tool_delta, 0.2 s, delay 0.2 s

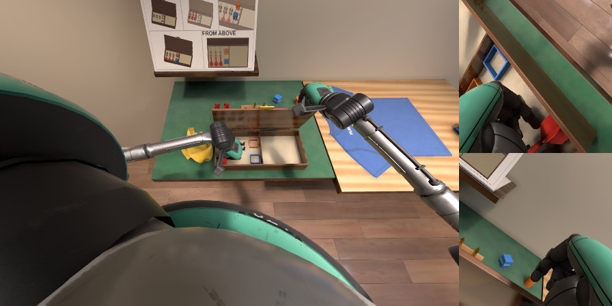R 247 415 429, -1 93 36, -2 -36 93, 15, tips 15 25 125, 15 68 125, 6 43 74, -10 40 66, -21 39 60. L -24 604 334, -45 84 29, -89 -46 -4, 16, tips 16 -24 124, 16 -68 125, 7 -44 67, -10 -41 60, -22 -40 54. Base. Head 24 59. Camera 636, 0 86 50, 100 0 0

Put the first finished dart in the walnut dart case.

R500500500500500500499t500501499i500500500m500500500r500500500l501500500 L482513468504499504501t499500501i500499500m499500506r500502504l501501505 B500500500 E500500
